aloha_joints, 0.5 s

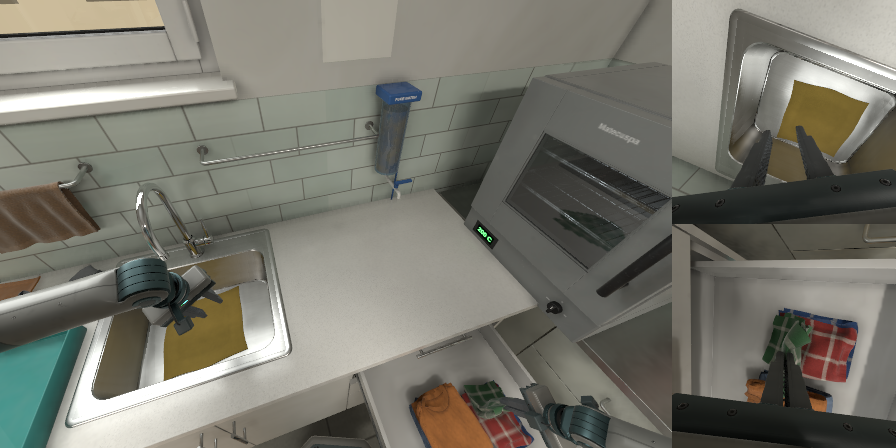R joints -2 67 -59 93 24 -18 128, 331 -494 743, 35 13 -93, -87 -32 -37, 3. L joints 30 69 -55 135 43 -79 -67, 448 354 1031, 32 1 -95, -73 65 -24, 39. Torso joints 941. Base. Head 3 45. Camera 135 4 1669, 71 4 -71, 5 -100 0
[0.517, 1.204, -0.968, 2.362, 0.753, -1.375, -1.173, 0.31, -0.043, 1.177, -1.033, 1.623, 0.415, -0.316, 2.233, 0.02, 0.941, 0.000, 0.000, 0.000, 0.054, 0.784]

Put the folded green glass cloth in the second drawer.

[0.517, 1.204, -0.968, 2.361, 0.753, -1.376, -1.173, 0.31, -0.272, 1.083, -0.830, 1.472, 0.227, -0.132, 2.279, 0.00, 0.941, 0.000, 0.000, 0.000, 0.054, 0.784]
